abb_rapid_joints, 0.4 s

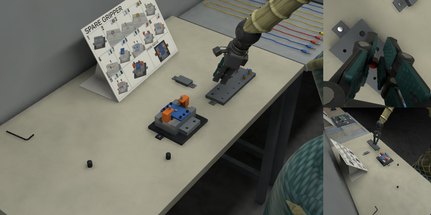R joints 149 34 -14 106 -18 -18 -54, 722 -545 83, 36 7 -93, 55 -82 15, 13. Torso joints 613. Base. Camera -110 747 1164, 51 -59 -63, -75 -66 0
MoveAbsJ [148.8,34.2,-13.7,105.7,-17.6,-18.2,-53.6], vmax, fine, tool0;
g_MoveTo 12.5;
Set_torso [613.2];
Set_base [0.0,0.0,0.0];

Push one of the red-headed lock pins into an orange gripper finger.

MoveAbsJ [157.0,48.9,-12.4,126.6,-16.6,20.9,-51.8], vmax, fine, tool0;
g_MoveTo 0.0;
Set_base [0.1,0.0,0.0];
